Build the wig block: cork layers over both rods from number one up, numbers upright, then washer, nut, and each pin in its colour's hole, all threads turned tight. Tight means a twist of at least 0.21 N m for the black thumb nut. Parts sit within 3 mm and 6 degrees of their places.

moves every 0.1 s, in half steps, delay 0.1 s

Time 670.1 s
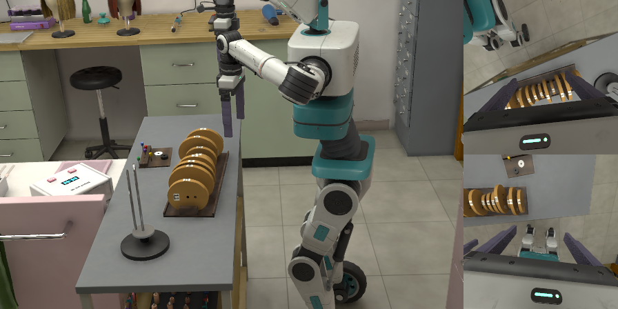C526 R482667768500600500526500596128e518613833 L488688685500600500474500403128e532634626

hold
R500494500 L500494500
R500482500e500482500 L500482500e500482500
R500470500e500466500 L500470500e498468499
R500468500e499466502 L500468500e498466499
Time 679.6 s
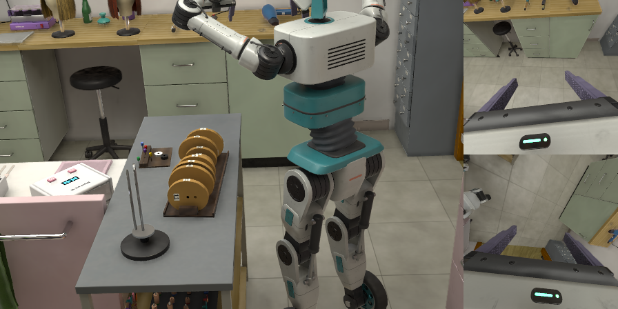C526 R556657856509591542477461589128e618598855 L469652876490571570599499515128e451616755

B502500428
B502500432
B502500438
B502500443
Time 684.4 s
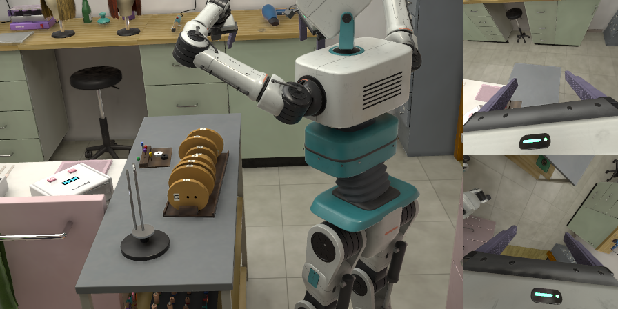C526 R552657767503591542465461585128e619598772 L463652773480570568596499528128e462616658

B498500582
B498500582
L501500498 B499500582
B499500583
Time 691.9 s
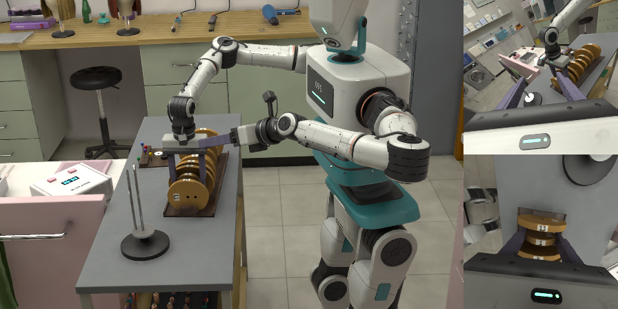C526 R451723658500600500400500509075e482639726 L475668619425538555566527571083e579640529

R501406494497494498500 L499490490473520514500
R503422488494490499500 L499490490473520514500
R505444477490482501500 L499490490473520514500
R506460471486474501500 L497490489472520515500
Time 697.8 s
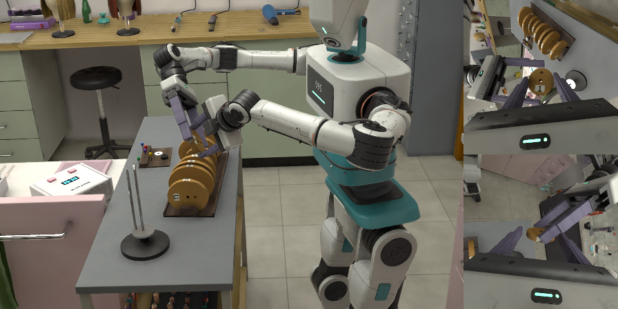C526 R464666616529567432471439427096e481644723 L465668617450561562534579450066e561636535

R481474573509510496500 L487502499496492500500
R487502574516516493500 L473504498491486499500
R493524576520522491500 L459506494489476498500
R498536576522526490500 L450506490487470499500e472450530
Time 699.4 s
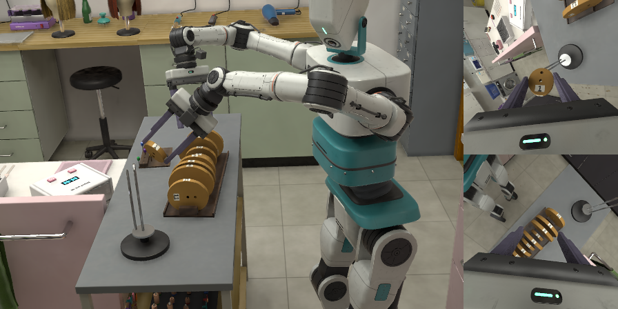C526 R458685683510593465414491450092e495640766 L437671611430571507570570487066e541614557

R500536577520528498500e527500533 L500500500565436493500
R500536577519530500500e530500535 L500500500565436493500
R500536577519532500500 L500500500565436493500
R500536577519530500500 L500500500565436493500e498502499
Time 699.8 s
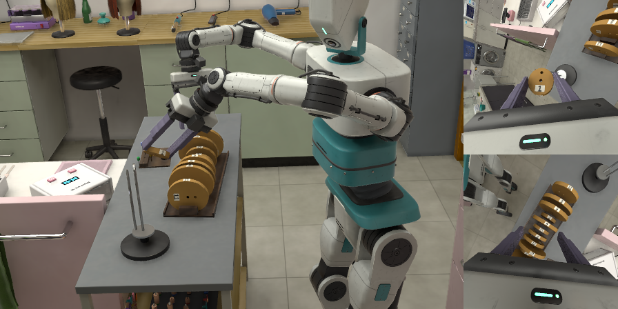C526 R458693701505597477405498470092e501640774 L437671611430571507562557554066e540616556

R500536577519530500500 L500500500564434492500
R501534578519530500500 L502500501559440492500
R501534578519530500500 L500500500553448495500
R501530564516526501500 L498500499537462497500
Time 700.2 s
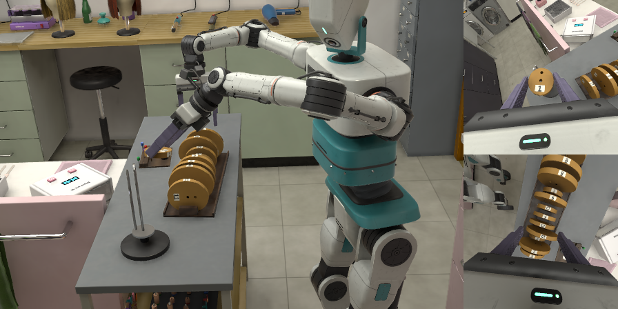C526 R458701718501600491400500493092e507643780 L437670612430571507527517595066e540617556

R501520545512518500500 L500500500515484498500
R500512526507510500500
L500500500500500500500
R499500502
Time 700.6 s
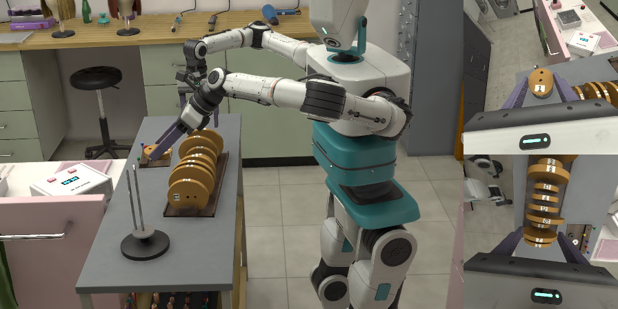C526 R458706729500600499400500509092e510645783 L437671612430571507510500599066e539618555

hold
hold
R500504500 L488500500
R500508500 L472500497498500499500
R498518499 L449502495495500497500
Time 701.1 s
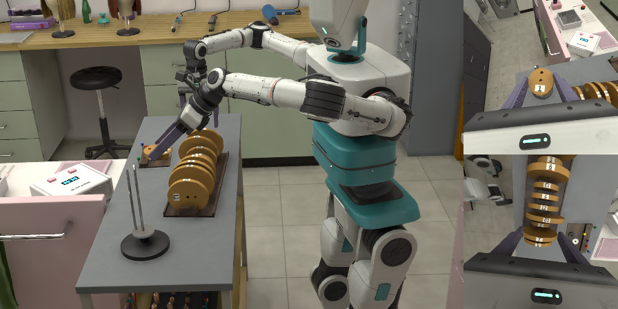C526 R458706729500600500400500509092e510645783 L436671611430571507510500599066e539618556

R498528499 L436504493493500496500
R500546500 L440506494494500499500
R500562500e498510499 L454510495496500500500
R500572500e497510498 L473514498e484506518
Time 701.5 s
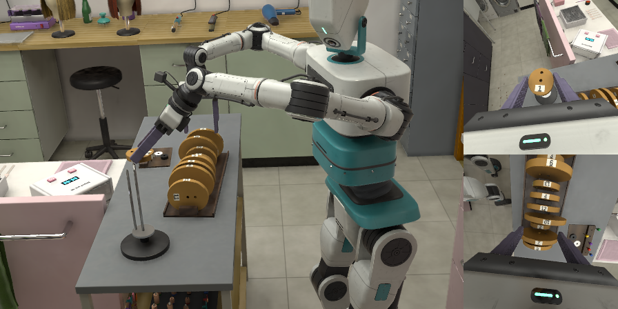C526 R457713729500600500400500508092e510647783 L424672610432573504510504599066e531620563

R500574500 L491518499
R500576500 L498518499
R500572500 L501518498
R500554500 L500514500
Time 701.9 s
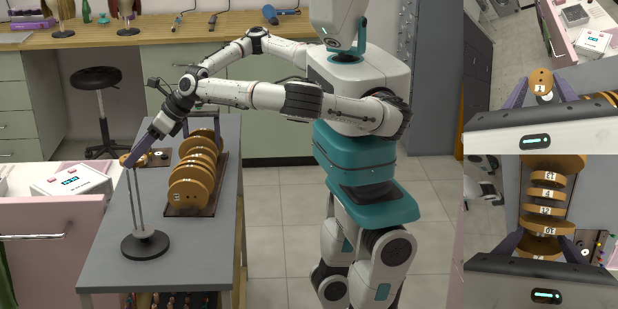C526 R457730729500600500400500508092e509650783 L420675610432573503510505599066e529622565

R500534500 L502510501
R500514500
hold
R500500500 L500500500
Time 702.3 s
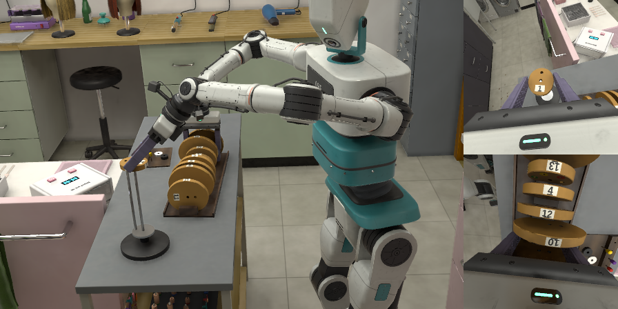C526 R458738729500600500400500508092e508653782 L421677609432573503510505599066e529622565

R500500500500500500471
hold
hold
hold
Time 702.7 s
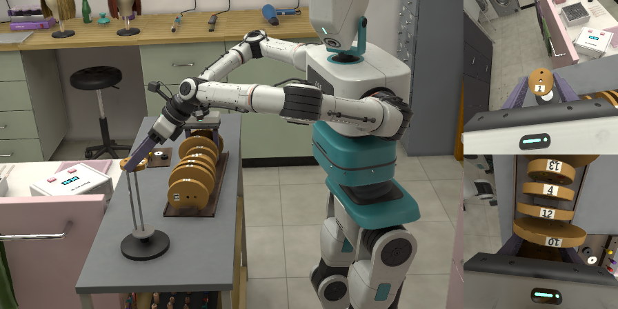C526 R458738729500600500400500508075e508653782 L421677609432573504510505599066e529623565

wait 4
L500506500
L499512502
L499524502
R500502500 L500538500
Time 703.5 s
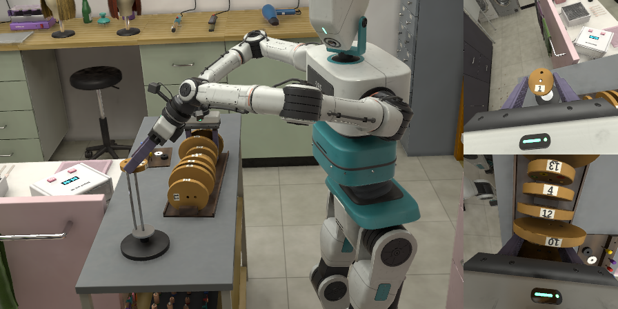C526 R458738729500600500400500508075e508653782 L420679609432573503510505599066e528623565

L502556501506502501500
L500572500510500504500
L500588500507500504500e493538489
L500598500e488540497
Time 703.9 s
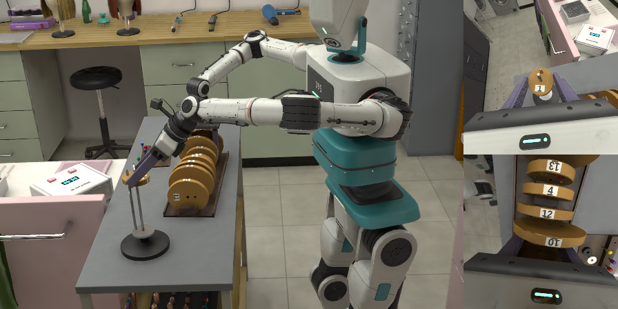C526 R458738729500600500400500508075e508653782 L420691609431572506510501599066e527629562

L500602500e483546504
L500602500e485550505
L500596500
L500584500
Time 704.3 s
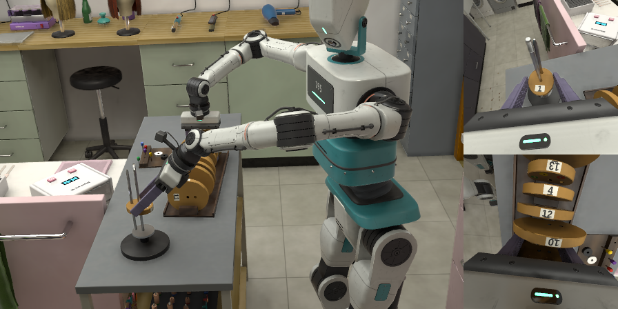C526 R458738729500600500400500508075e508653782 L421713609430571507511501599066e524639563

L500560500
L500536500
L500518500
L500510500
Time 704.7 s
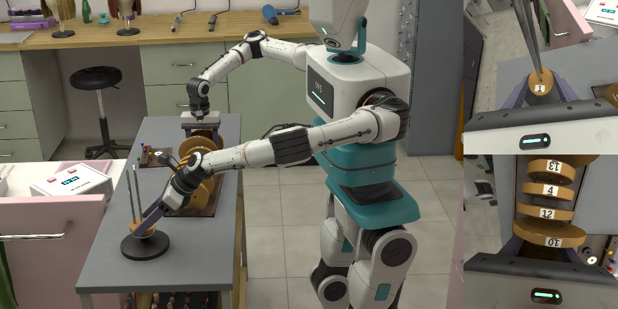C526 R458738729500600500400500508075e508653782 L420727609430571507511501599066e522648564

hold
hold
L500506500500500500516
hold
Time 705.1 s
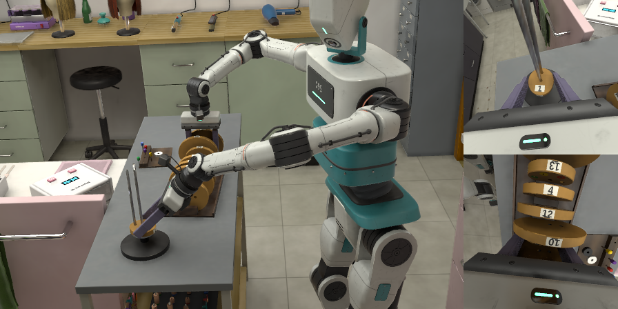C526 R458738729500600500400500508075e508653782 L420728609430571507511501599066e522649564

hold
hold
R500490500
R500472500
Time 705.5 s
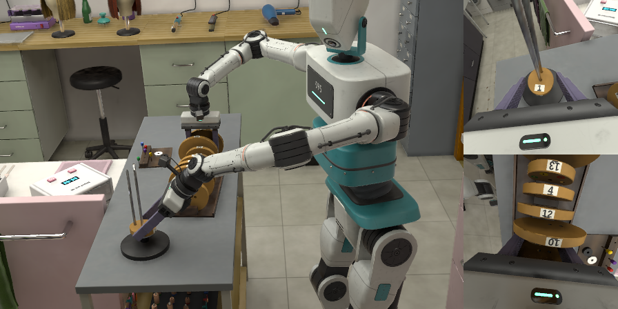C526 R458738729500600500400500508075e508653782 L420729609430571507511501599082e522649564

R498446499 L506490499
R498416499 L514474497e509474489
R500398500 L524450496
R503394499 L538426495
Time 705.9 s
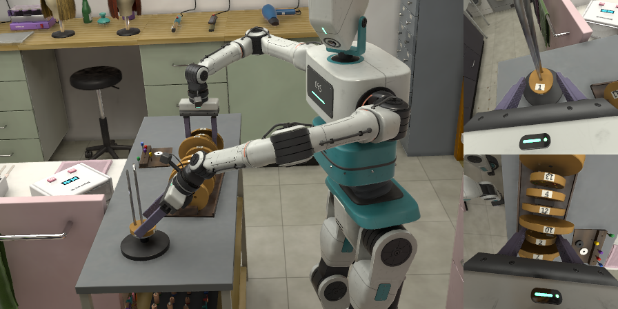C526 R457723729499600500400500509075e509650783 L422724609430571507511501599082e523647563

R501400491498498499500e499472497 L547412496501504498500
R501410479497492498500e492470490 L553410495501510498500
R502424459492486498500e484474483 L557412495503518499500
R503440438488478500500e481482481 L563414497504526500500
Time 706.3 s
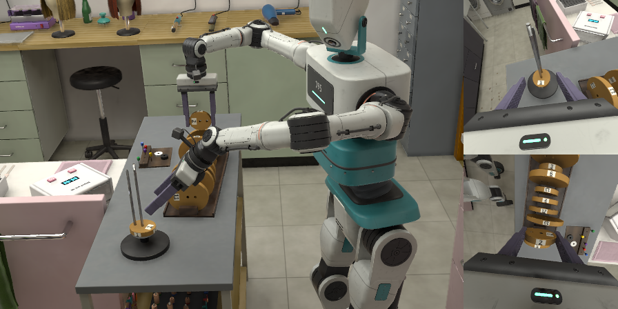C526 R458702726500600497400500504075e509644783 L433705608430571511516500599082e532635554

R502454424486472501500e475484475 L566416496504532500500
R503460415481470500500e473484472 L568418497506534499500
R504462413479468499500 L559430499506532499500
R504464413479468499500 L543450498503524499500
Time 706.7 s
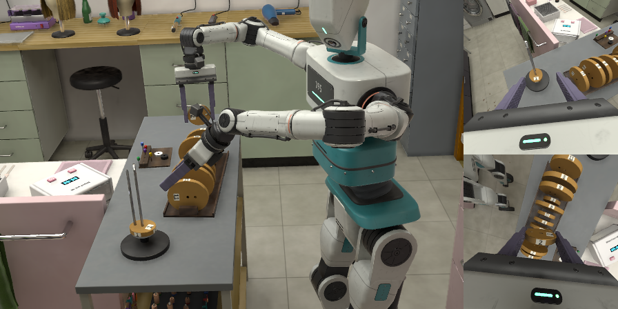C526 R459693711502599487401500486075e504639777 L446689607434570527535497593082e549627543

R504466413481468500500 L524472499491526506500
R504464413481468500500 L509490501473538517500
R505464412478470501500e474490463 L502498501457550525500
R505468412477470503500e475490461 L500500500446560530500
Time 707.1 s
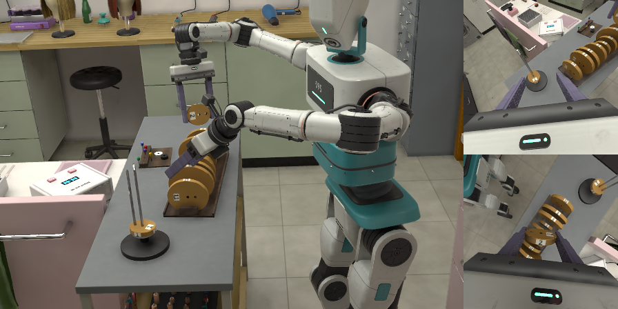C526 R460684692507596474408497461075e497638768 L453682607437569536556508582082e556629539

R505470412479470504500e474496458 L499500502441566534500
R503474411479470504500e473500455 L498500499439568538500
R503478411480470506500 L498502499438570537500
R504480409479472508500 L500500500438570537500e500500500
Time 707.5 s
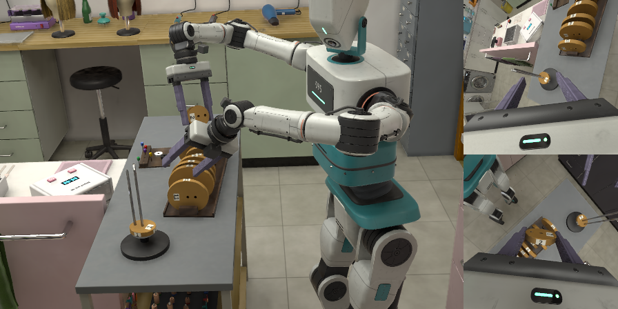C526 R461677669514591460421486440075e491636759 L452682607437569536578557526082e555630539

R504482409476472509500 L500500500444564534500
R505484407476474509500 L500500500452556529500
R505490407476474509500e482510453 L507492500466542521500
R505492407477474511500 L517478499485526512500
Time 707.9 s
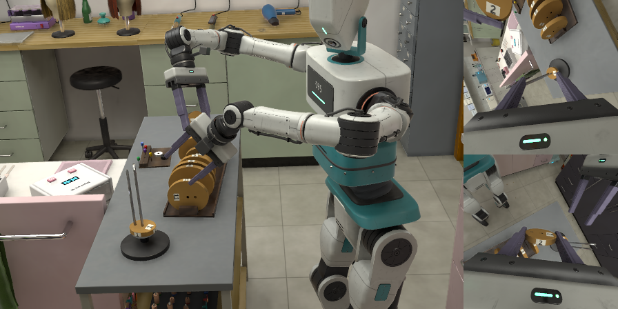C526 R463673648519584449437470428075e486638747 L453682607438569537560572465082e555631539

R505492407476474513500 L534460498501520506500
R505492407474474512500 L553438497507526504500
R505492407475474510500 L564424495507532507500
R505492407477476511500e490516433 L569420495507534507500
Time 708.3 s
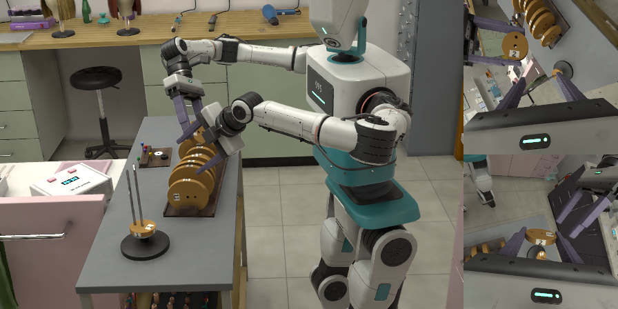C526 R464671627524575438456451424075e482642735 L462671607442566548548575455082e562633535

R503494422479480511500e493510442 L559432496507530504500
R503496445484486507500 L542450497505522503500
R502498471491492504500 L523472500503514502500
R500500488 L511490502
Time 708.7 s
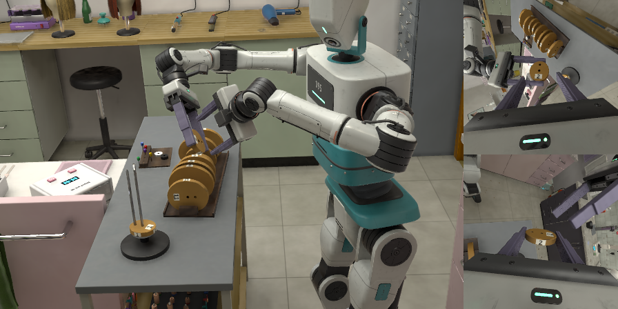C526 R466670612529567432470439426075e481646722 L473657606450561561535579450082e571636532

hold
hold
hold
L494506506
L488514512
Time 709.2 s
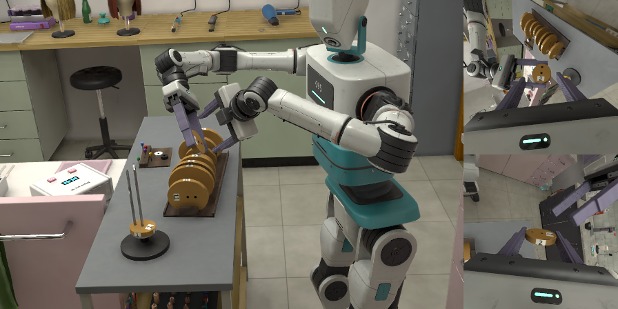C526 R466670611529567432471438427075e481646721 L474657606451561562534579450082e571636532

L482524522
L476532532
L474536535
L475536534500498500500e472494511
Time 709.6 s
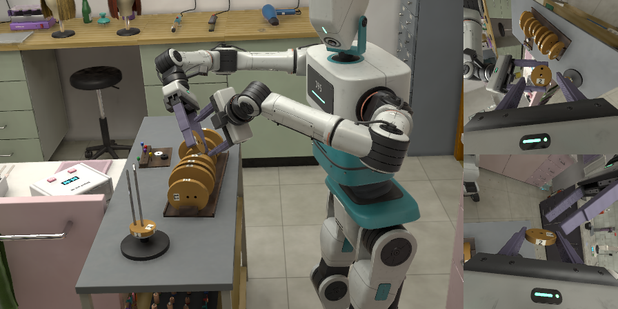C526 R466670612529567432471439427075e481646721 L470662611451561562535579450082e567636533

L480526525
L488514516
hold
hold
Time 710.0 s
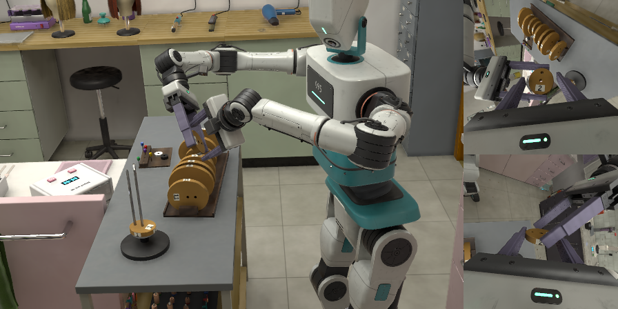C526 R466670612529567432471439427075e481646721 L465668617451561562535579450082e562635535

hold
L500500500500500500472
hold
L499502502
hold
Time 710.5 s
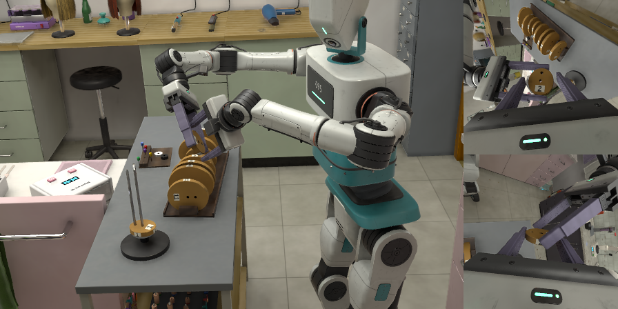C526 R466670612529567432471439427075e481646721 L465668617451561562535579450082e561635535

L500500500
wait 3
R500500500500500500521
hold
hold
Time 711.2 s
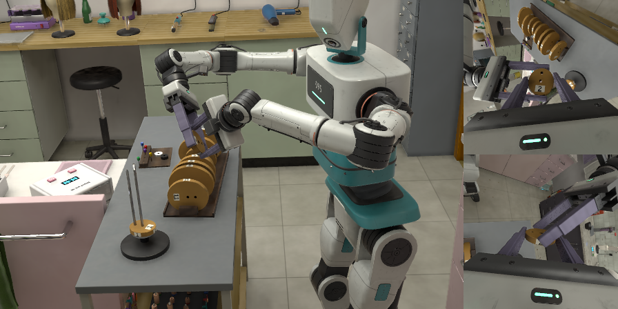C526 R466670612529567432471439427075e481646721 L465668617451561562535579450066e561635535

hold
hold
hold
R498492508
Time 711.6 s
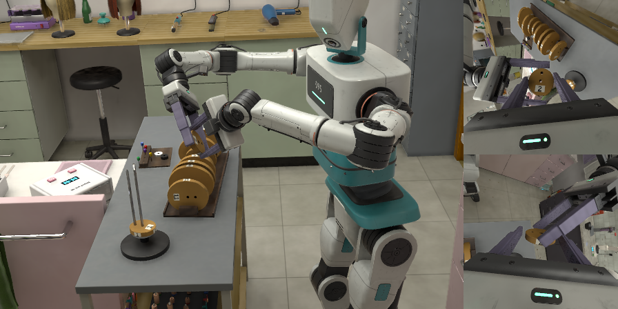C526 R466670612529567432471439427096e481646721 L465668617451561562535579450066e561635535

R493482519
R485466536
R476450554
R477452561504504498500e507470535
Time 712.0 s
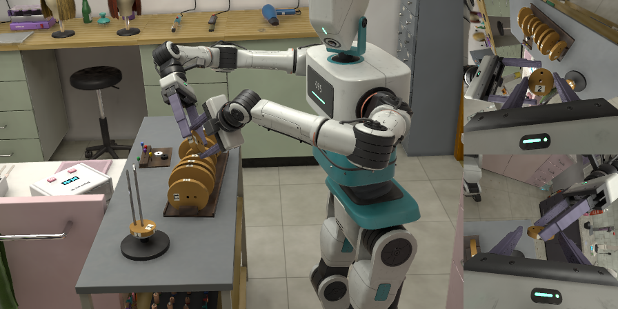C526 R463665617529567432471438427096e481645723 L465668617451561562535579450066e561635535

R481474558509510496500
R487500551516516493500
R492522544520522491500
R494534544523526489500 L494502499497498501500
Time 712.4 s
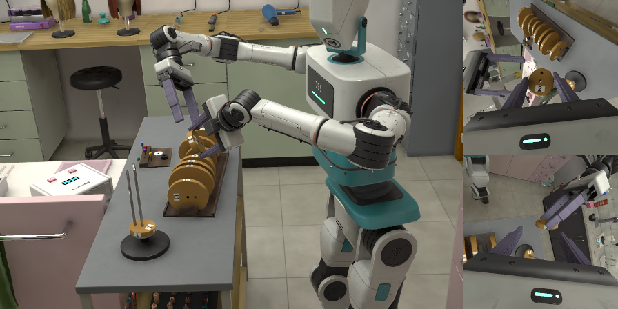C526 R459661630525572435462446425096e482640730 L465668617451561562535579450066e561635535

R495538542523526489500 L487502499496492500500
R495538542523524489500 L473502498494484499500
R494538544523526489500 L459504494488476500500
R497536543522526490500e506484520 L449508492484470499500
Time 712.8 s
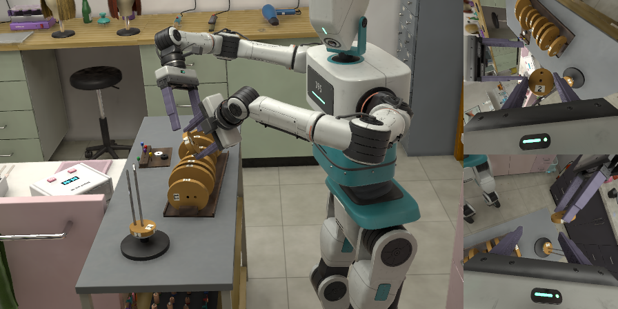C526 R458668638520580443445461426096e483639736 L462668616447563557539577450066e559633536

R497536543522526490500 L445506490484468499500
R495536542521526492500 L445504490486466501500e465448542
R495536542523526493500 L447506491486466501500e463446548
R497536543521526492500 L448504489486468501500
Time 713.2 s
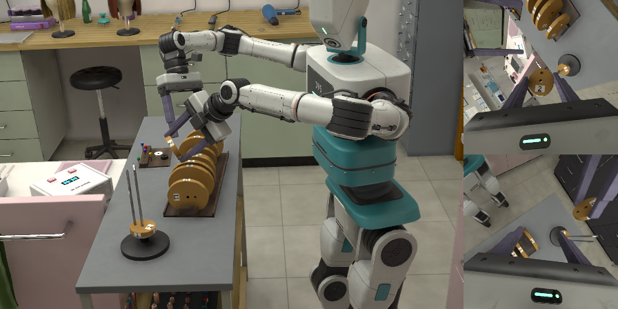C526 R457677649515588455426480436096e484637741 L449670614436569532552571453066e552623544

R496536545520528494500 L450504490487468502500
R496536545521530496500 L458504493489472503500
R495534542520530498500 L471500494492480502500
R495534542518528497500 L484498495506478499500
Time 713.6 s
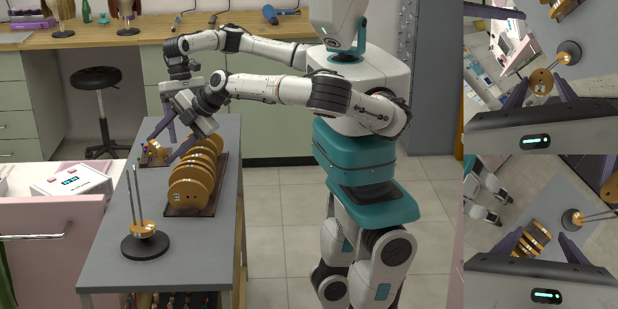C526 R456685658510594467413492452096e485636745 L438671612430571511562567459066e543615555

R495536542518530497500 L494500499527466498500
R495536542520530498500e507490511 L498502499545454495500
R497534543519530500500 L500500500558444493500
R497532543518530502500 L500500500564436492500e500500500
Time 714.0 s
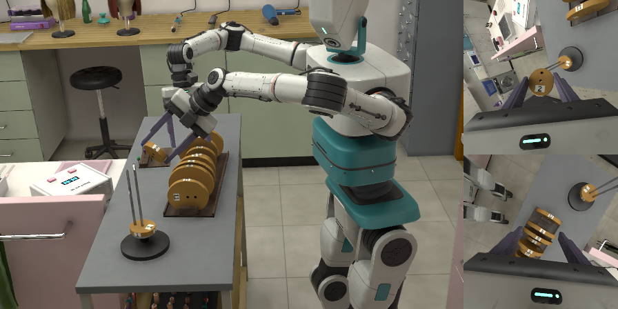C526 R455693668505598479404499473096e487635748 L437671611430571507571571495066e540614557

R497534543519530500500 L502500501564436492500
R496534545519530500500 L501500503564436492500
R497534543519530500500 L500502500565434493500
R497528536516526501500 L499500497565434493500
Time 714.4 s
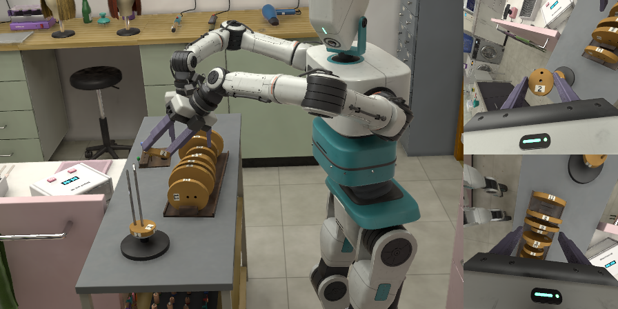C526 R454700676501600491400500493096e487634750 L437671612430571508563556554066e540615557

R499520525512518500500 L500498500565436493500
R501510514507510500500 L500500500561440493500e498502499
R500504504 L500502500551448494500
L500498500535464496500
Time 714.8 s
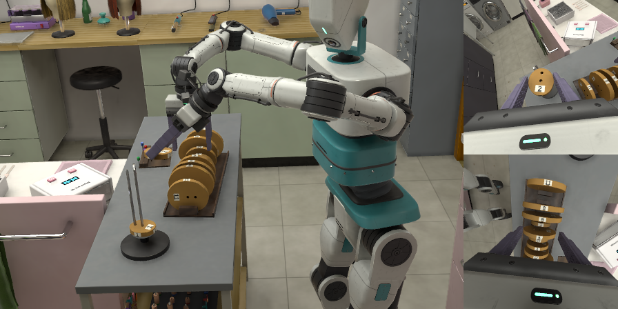C526 R454705682500600500400500509096e487634750 L437671611430571508522511597066e540617556

L500500500515484498500
R500500500
L500500500500500500500
hold
R500502500 L494500499
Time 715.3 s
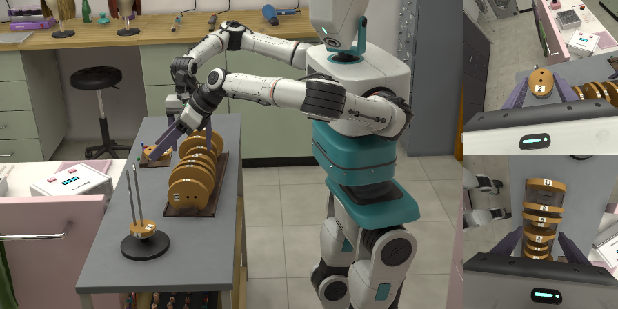C526 R454705682500600500400500509096e487634749 L437671611430571508511500599066e540617556

R500506500 L482500498498500499500
R500512500 L462500498497500498500
R500522500 L439502496495500497500
R499538497 L435506495495500497500
